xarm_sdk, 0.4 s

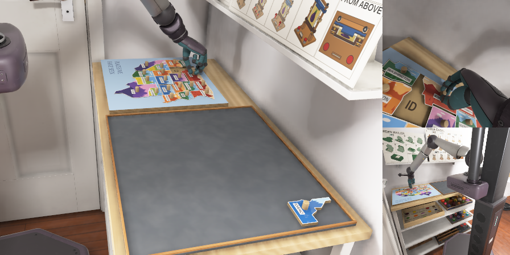R 700 263 31, 2 0 -100, 98 -21 2, 5, tips 15 36 124, 24 57 125, 6 54 125, -10 43 56, -22 42 51. Base. Camera 165 -880 511, 37 79 -49, 92 -39 6
arm.set_servo_cartesian([699.9, 263.5, 31.1, 178.7, -0.4, 78.0])
arm.set_gripper_position(40)
arm.move_thumb(15.3, 35.9, 124.5)
arm.move_index(24.0, 57.0, 125.4)
arm.move_middle(6.4, 54.0, 124.6)
arm.move_ring(-9.9, 43.0, 56.3)
arm.move_little(-21.8, 41.9, 51.3)
base.move(0.0, 0.0, 0.0)

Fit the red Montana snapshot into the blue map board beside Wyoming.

arm.set_servo_cartesian([700.6, 262.3, 40.4, 178.7, -0.3, 77.9])
arm.set_gripper_position(184)
arm.move_thumb(15.2, 28.2, 124.5)
arm.move_index(24.2, 65.0, 125.3)
arm.move_middle(7.1, 63.4, 124.4)
arm.move_ring(-9.9, 41.5, 58.4)
arm.move_little(-21.8, 41.9, 54.3)
base.move(-0.1, -0.2, 0.0)
